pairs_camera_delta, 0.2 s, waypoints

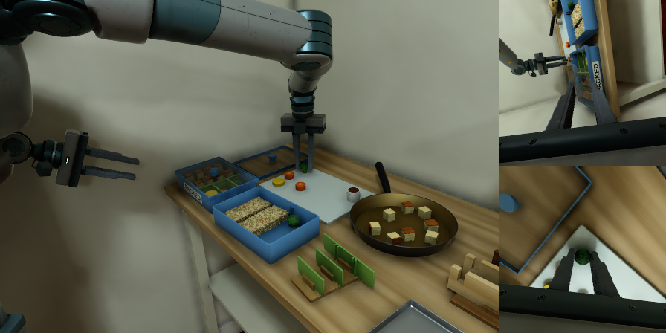R 175 -3 1139, 9 91 41, 92 8 -39, 30. L -305 6 924, 85 19 49, -30 94 18, 30. Base. Camera 512, -9 -91 -41

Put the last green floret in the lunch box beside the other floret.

R: position x=-3 y=-15 z=-14 rotation rx=-0.2 ry=-1.4 rz=-0.5 grip=-3 | L: position x=+0 y=+0 z=+0 | base forward=+0 left=+0 turn_left=+0.0
